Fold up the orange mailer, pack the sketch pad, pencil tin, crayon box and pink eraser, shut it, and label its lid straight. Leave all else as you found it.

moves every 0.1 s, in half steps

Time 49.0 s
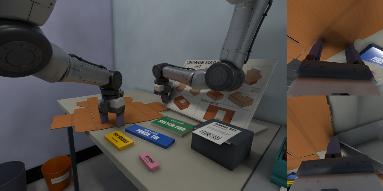C513 R531557449517598509587481546000e572513378 L468563390501600503591501458067e444491314

hold
hold
L487540466
hold
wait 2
R528518505 L487540464
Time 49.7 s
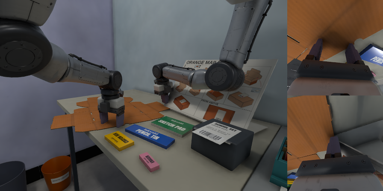C513 R531556449517598508587481546000e572513378 L468563390501600503591501458067e444491314

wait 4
R530520505
hold
L487540466
hold
hold
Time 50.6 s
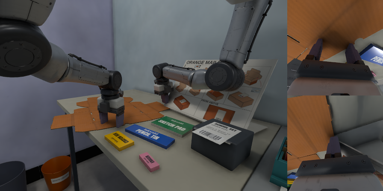C513 R531557449517598509587481546000e572513378 L468563390501600503591501458067e444491314

hold
hold
hold
hold
hold
hold
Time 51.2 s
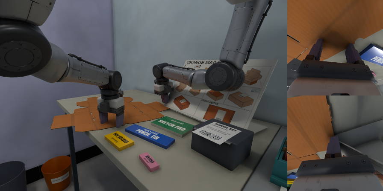C513 R531557449517598509587481546000e572513378 L468563390501600503591501458067e444491314

hold
hold
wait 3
L487542466
R531520507 L485542465
R533520508 L483544465
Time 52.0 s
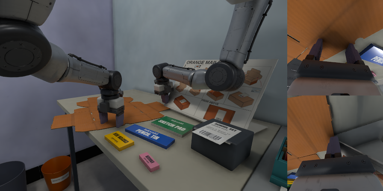C513 R531557449517598508587481546000e572513378 L468563390501600503591501458067e444490314

L483544463
R535518510
R535518510
R538520511
hold
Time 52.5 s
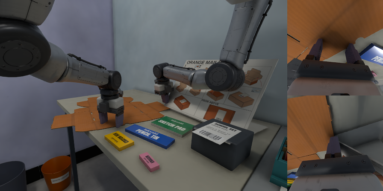C513 R532556450516598508587482546000e572513379 L468563389501600503591501458067e444490314

R538520511
R540520513
hold
R542522512
hold
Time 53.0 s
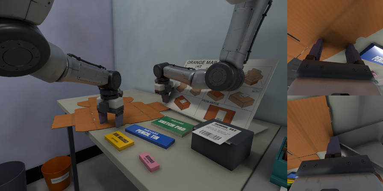C513 R532556450516598508587482546000e573513379 L467563389501600503591501458067e444490314

hold
hold
hold
hold
hold
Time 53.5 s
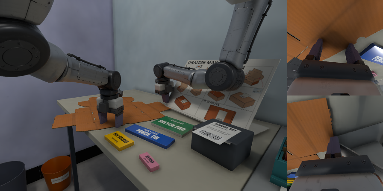C513 R532556451516598508587482545000e573513379 L467563389501600503591501458067e444490314

hold
hold
hold
hold
hold
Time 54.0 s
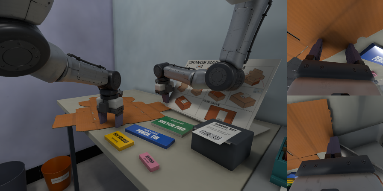C513 R532556451516598508587482545000e573513379 L467563389501600503591501458067e444490314

hold
hold
hold
hold
hold
hold
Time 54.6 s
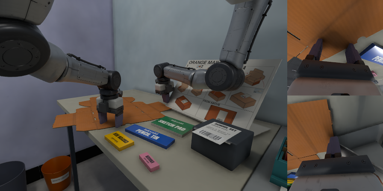C513 R533556451516598508587482545000e573513379 L467563389501600503591501458067e444490314

hold
hold
hold
hold
hold
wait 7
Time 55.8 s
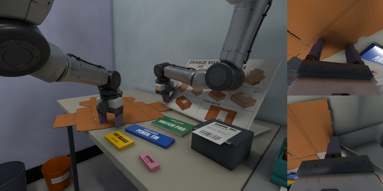C513 R533556451517598508587482545000e573513379 L467563389501600503591501458067e444490314

hold
hold
hold
hold
hold
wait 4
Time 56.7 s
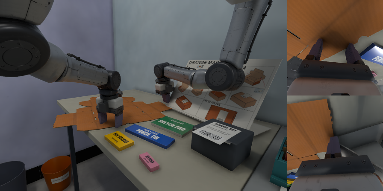C513 R533556451517598508587481545000e573513380 L467563389501600503591501458067e444490314

hold
hold
hold
R512510499503496495500 L485534473
R494500493503494495500 L479524481
R477500475 L477514483
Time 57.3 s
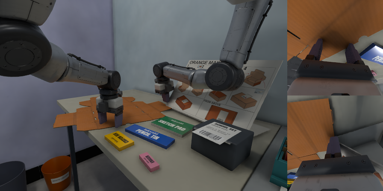C513 R532555451519598509586479547000e572513380 L467563389501600501591500458066e443490314

R466504455 L478504487
R487506431497498497500 L484494492
R521504418492498494500 L488486503498494500500
R547506416489498490500 L483486521500464500500e499494511
R548506414489498490500 L472496528500436500500
